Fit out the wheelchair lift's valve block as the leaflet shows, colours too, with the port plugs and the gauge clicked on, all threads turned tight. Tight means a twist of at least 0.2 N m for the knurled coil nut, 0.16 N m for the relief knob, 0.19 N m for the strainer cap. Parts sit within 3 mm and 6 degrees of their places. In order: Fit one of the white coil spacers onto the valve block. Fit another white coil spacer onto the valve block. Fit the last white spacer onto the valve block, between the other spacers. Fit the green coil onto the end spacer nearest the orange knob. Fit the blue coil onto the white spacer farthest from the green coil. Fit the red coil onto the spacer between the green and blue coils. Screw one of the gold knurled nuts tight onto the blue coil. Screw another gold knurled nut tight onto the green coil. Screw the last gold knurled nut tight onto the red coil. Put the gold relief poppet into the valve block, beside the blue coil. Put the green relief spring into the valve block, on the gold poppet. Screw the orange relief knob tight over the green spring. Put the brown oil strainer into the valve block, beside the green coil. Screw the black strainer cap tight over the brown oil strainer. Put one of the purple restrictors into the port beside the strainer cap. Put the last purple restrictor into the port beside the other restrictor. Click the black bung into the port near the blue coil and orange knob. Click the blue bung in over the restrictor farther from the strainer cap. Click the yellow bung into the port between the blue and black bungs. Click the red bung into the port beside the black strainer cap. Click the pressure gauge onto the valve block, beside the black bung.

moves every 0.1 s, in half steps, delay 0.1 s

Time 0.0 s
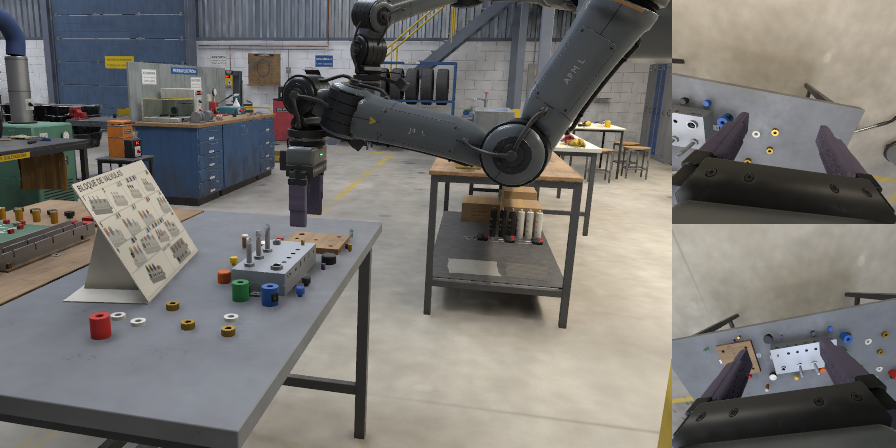C513 R521536613500600500478500402094e582440643 L491561510500600500478500402094e571524474

hold
L498498501
L493494503498504505500
L480488509497512512500
L469480514496518520500
L460470523492526526500
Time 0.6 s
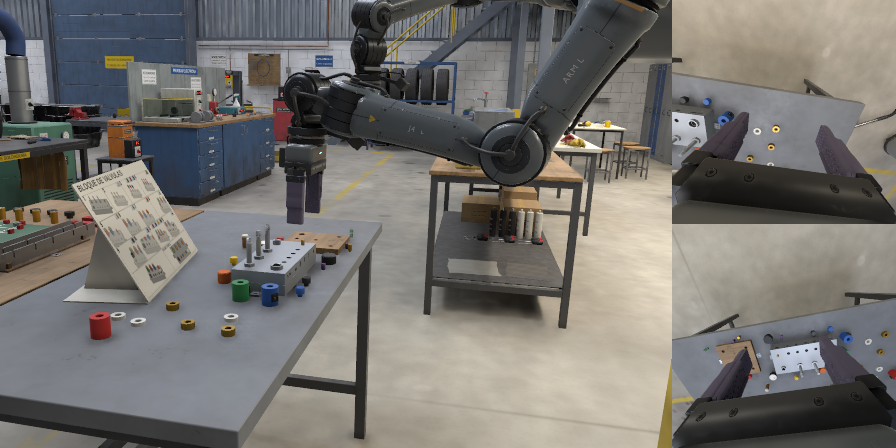C513 R521536613500600500478500402094e582440643 L488559511496600499474498403094e571524473

L453462532490534531500
L450456545490542535500
L453454557490550540500
L462454566486558542500
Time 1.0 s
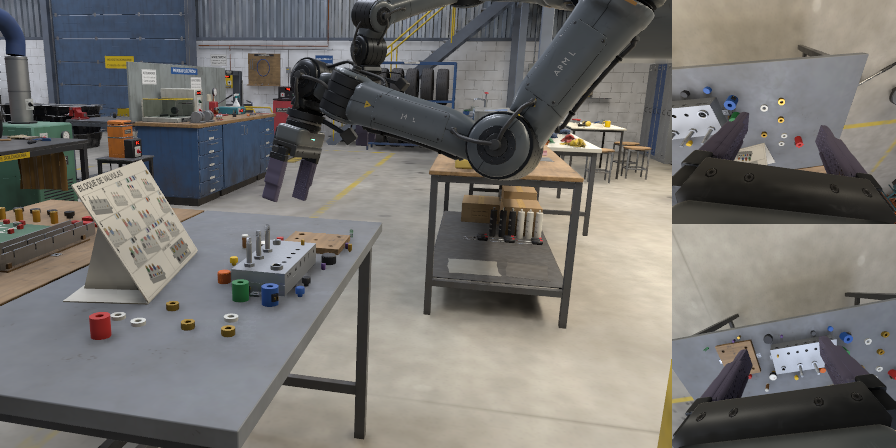C513 R521536613500600500478500402094e582440643 L479551518472596496453483413094e565522469

L475456575483566541500e460478465
L486458581483574541500e456470461
L496460579483580539500e452464452
L503460569479580536500e445454446
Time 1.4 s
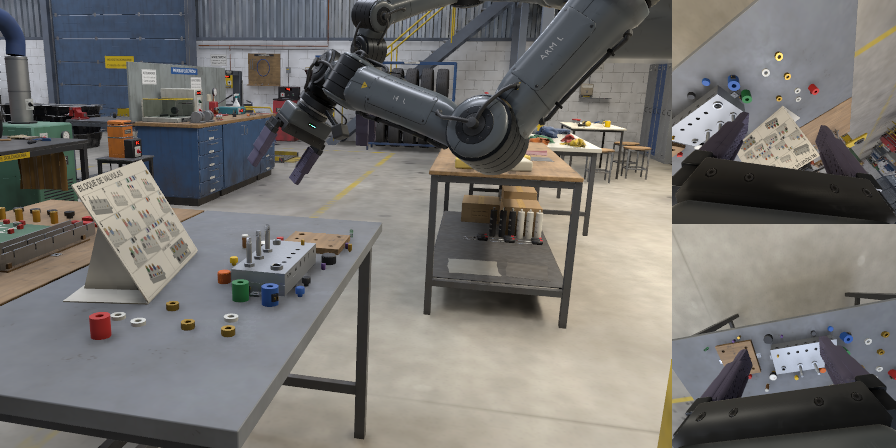C513 R521536613500600500478500402094e582440643 L473542534444583507428455447094e556517462

L504458553482572532500e438440442
L508462532484562527500e438426436
L516480506481558520500e442416432
L525504478476554511500e450412428
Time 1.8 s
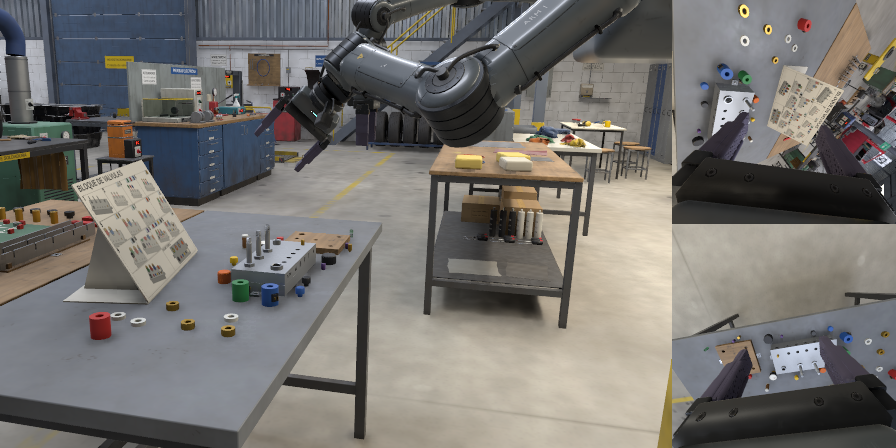C513 R521536613500600500478500402094e582440643 L474533546434569529427432497094e543503450

L529526447474548501500e460408426
L530540416470540492500e471408427
L533546388467532485500e483408429
L536550367468524477500e492408429
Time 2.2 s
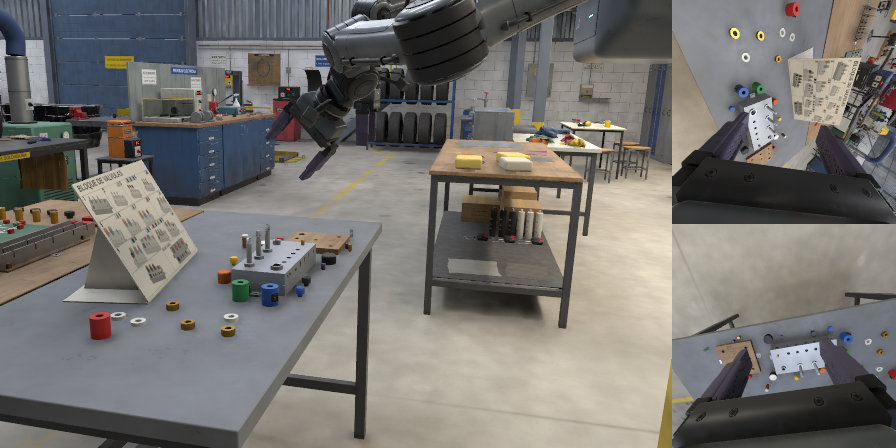C513 R521536613500600500478500402094e582440643 L480537536444574537435433536094e534484434

L539548350468514473500e502416431
L544540341469506470500e510426436
L550532345472502469500e516430440
L554524350476498467500e523440444
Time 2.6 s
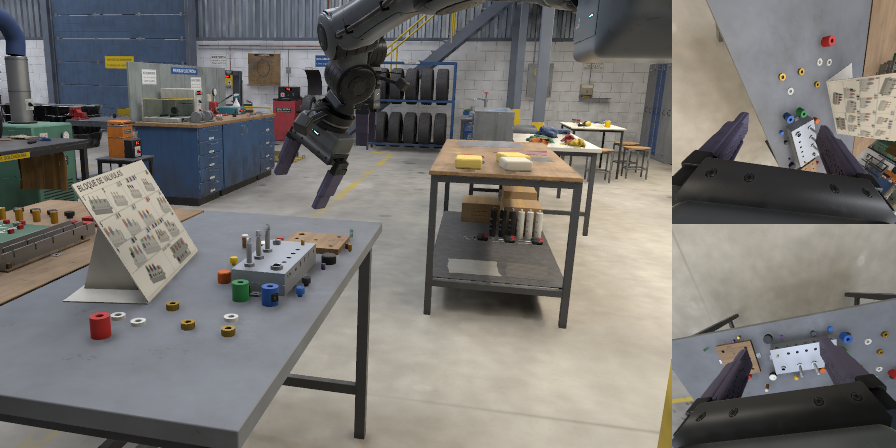C513 R521536613500600500478500402094e582440643 L488548504463590523431457558094e534466419

L558516362479492468500e525450449
L559510379482490471500e525458458
L556506397488490473500e524466465
L550502418490490478500e522474470
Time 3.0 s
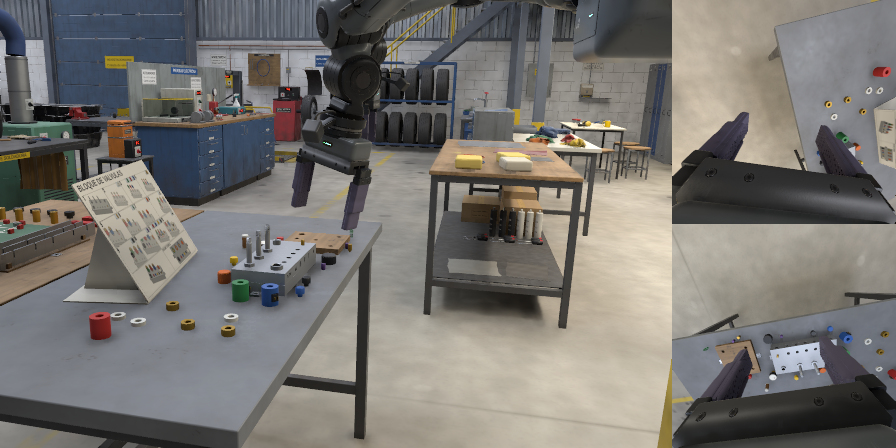C513 R521536613500600500478500402094e582440643 L500552474484598507421483560094e539455407

L543500436492490482500e518480476
L535500456495492485500e510486484
L521500473496496491500e507494492
L509500487e500496496
